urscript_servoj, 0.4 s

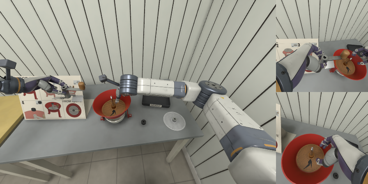R joints 78 21 -80 108 42 -83 104, 552 53 985, 8 38 -92, 98 -20 0, 46, tips 15 16 124, 24 78 125, 6 77 125, -10 40 66, -21 39 60. L joints 49 78 -37 110 95 -53 45, 541 299 1075, 5 -64 -76, -100 -8 0, 16, tips 15 -31 124, 23 -62 126, 7 -63 125, -10 -43 56, -22 -42 50. Torso joints 676. Base. Camera 133 -9 1394, 74 -9 -67, -13 -99 0
servoj([1.3653, 0.3650, -1.3960, 1.8883, 0.7262, -1.4572, 1.8178]) # right
rq_move(133) # right
set_thumb([0.015, 0.016, 0.124]) # right
set_index([0.024, 0.078, 0.125]) # right
set_middle([0.006, 0.077, 0.125]) # right
set_ring([-0.010, 0.040, 0.066]) # right
set_little([-0.021, 0.039, 0.060]) # right
servoj([0.8558, 1.3589, -0.6413, 1.9234, 1.6528, -0.9241, 0.7837]) # left
rq_move(212) # left
set_thumb([0.015, -0.031, 0.124]) # left
set_index([0.023, -0.062, 0.126]) # left
set_middle([0.007, -0.063, 0.125]) # left
set_ring([-0.010, -0.043, 0.056]) # left
set_little([-0.022, -0.042, 0.050]) # left
set_torso([0.676])
set_base([0.000, 0.000, 0.0000])

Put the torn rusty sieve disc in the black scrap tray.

servoj([1.3426, 0.3304, -1.4136, 1.8562, 0.6877, -1.4429, 1.8317]) # right
set_index([0.024, 0.077, 0.125]) # right
set_ring([-0.010, 0.040, 0.067]) # right
servoj([0.8535, 1.3632, -0.6389, 1.9203, 1.6613, -0.9241, 0.7765]) # left
rq_move(252) # left
set_thumb([0.018, -0.058, 0.113]) # left
set_index([0.021, -0.046, 0.120]) # left
set_middle([0.006, -0.050, 0.119]) # left
set_ring([-0.011, -0.042, 0.057]) # left
set_base([0.000, 0.000, 0.0002])
